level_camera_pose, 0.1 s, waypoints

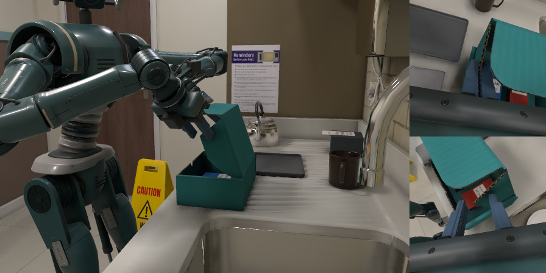R -11 156 803, 44 70 57, 82 -4 -57, 36. L 57 175 1023, 75 65 -16, -20 -1 -98, 2. Base. Camera 336, 0 20 98, 100 0 0
R497539451544570557582496443036 L514544506575565484480499402002 B500500500

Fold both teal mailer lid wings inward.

R495541451539570560586496449036 L512546506581557483480500402000
